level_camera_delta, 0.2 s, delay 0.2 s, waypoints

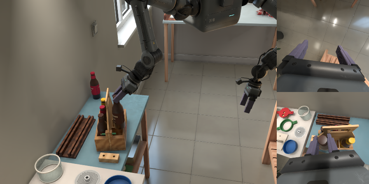R -158 779 1125, -70 71 -10, -14 -1 99, 30. L 524 952 1227, -29 94 -20, 12 25 96, 94. Camera 1074, -3 56 83, 100 6 0

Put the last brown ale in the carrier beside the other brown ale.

R485504490500489501488 L500500500500499500500
